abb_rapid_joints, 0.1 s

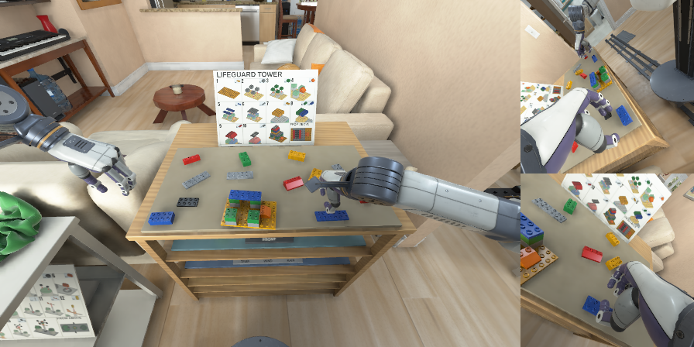R joints 64 57 -69 134 45 -87 70, 464 -182 78, 0 0 -100, 100 3 0, 13, tips 18 27 106, 18 67 107, 6 43 74, -10 40 66, -21 39 59. L joints 67 77 -54 101 122 -89 -65, 438 353 164, 0 0 -100, 0 100 0, 43, tips 15 -18 124, 24 -76 126, 7 -76 125, -10 -40 66, -21 -40 59. Torso joints 607. Base. Head 0 45. Camera 131 0 521, 71 0 -71, 0 -100 0
T_ROB_R: MoveAbsJ [64.3,56.9,-68.7,134.3,44.6,-86.6,70.4], vmax, fine, tool0;
T_ROB_R: g_MoveTo 12.9;
T_ROB_R: Set_thumb [17.8,27.0,106.1];
T_ROB_R: Set_index [17.8,66.6,107.3];
T_ROB_R: Set_middle [5.8,43.3,74.2];
T_ROB_R: Set_ring [-9.6,39.9,65.9];
T_ROB_R: Set_little [-21.4,39.3,59.4];
T_ROB_L: MoveAbsJ [66.9,77.5,-54.2,100.8,122.0,-88.8,-64.7], vmax, fine, tool0;
T_ROB_L: g_MoveTo 42.8;
T_ROB_L: Set_thumb [14.6,-17.9,124.4];
T_ROB_L: Set_index [23.9,-75.8,125.7];
T_ROB_L: Set_middle [6.7,-75.6,124.9];
T_ROB_L: Set_ring [-10.0,-40.5,66.4];
T_ROB_L: Set_little [-21.0,-39.6,59.5];
Set_torso [606.5];
Set_base [0.0,0.0,0.0];
Set_head [0.1,45.0];

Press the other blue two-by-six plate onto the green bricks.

T_ROB_R: MoveAbsJ [60.1,63.8,-68.8,134.8,42.8,-79.2,67.3], vmax, fine, tool0;
T_ROB_R: Set_thumb [17.7,26.9,106.2];
T_ROB_R: Set_middle [5.7,43.3,74.3];
T_ROB_R: Set_ring [-9.7,39.9,65.3];
T_ROB_R: Set_little [-21.2,39.3,59.4];
T_ROB_L: MoveAbsJ [66.9,77.4,-54.3,100.6,121.9,-88.9,-64.8], vmax, fine, tool0;
T_ROB_L: g_MoveTo 42.7;
T_ROB_L: Set_thumb [14.7,-17.3,124.4];
T_ROB_L: Set_index [24.5,-76.3,125.7];
T_ROB_L: Set_middle [6.7,-75.4,124.9];
T_ROB_L: Set_ring [-10.0,-40.1,65.8];
T_ROB_L: Set_little [-20.8,-39.6,59.3];
